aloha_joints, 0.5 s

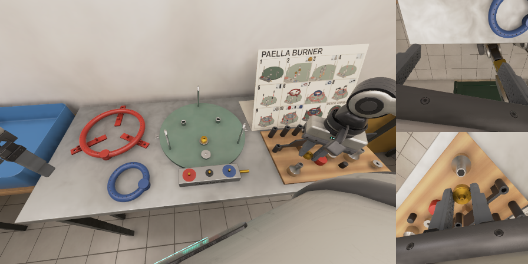R joints 61 117 -87 137 82 -65 -108, 195 -419 952, 0 0 -100, 76 65 -1, 24. L joints 73 62 -61 121 91 -107 28, 366 254 1066, 0 0 -100, -50 -87 0, 110. Torso joints 473. Base. Head -22 52. Camera 110 -28 1340, 58 -23 -78, -37 -93 0
[1.281, 1.081, -1.057, 2.120, 1.586, -1.860, 0.481, 1.00, 1.061, 2.044, -1.514, 2.388, 1.426, -1.137, -1.892, 0.22, 0.473, 0.000, 0.000, 0.000, -0.383, 0.899]

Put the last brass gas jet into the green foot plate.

[1.281, 1.082, -1.056, 2.120, 1.586, -1.859, 0.480, 1.00, 1.012, 1.456, -1.369, 2.405, 1.266, -1.385, -2.155, 0.17, 0.473, 0.000, 0.000, 0.000, -0.383, 0.899]
